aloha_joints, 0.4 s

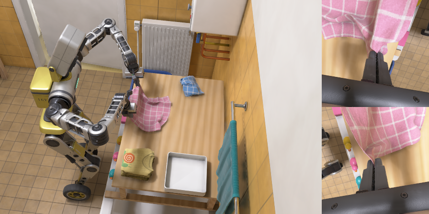R joints 108 36 -108 119 -92 63 -2, 406 -65 963, 21 21 -96, 98 -9 20, 2. L joints 105 54 -108 117 -92 72 -32, 429 193 951, 19 -8 -98, -98 8 -19, 2. Torso joints 402. Base. Camera 545 -1208 2484, 2 62 -78, 100 2 4
[1.827, 0.937, -1.878, 2.040, -1.611, 1.256, -0.559, 0.02, 1.882, 0.624, -1.890, 2.074, -1.605, 1.096, -0.039, 0.02, 0.402, 0.000, 0.000, 0.000]

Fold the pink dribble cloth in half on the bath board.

[1.816, 0.950, -1.882, 2.060, -1.611, 1.255, -0.552, 0.01, 1.871, 0.625, -1.893, 2.089, -1.602, 1.096, -0.028, 0.00, 0.402, 0.000, 0.000, 0.000]
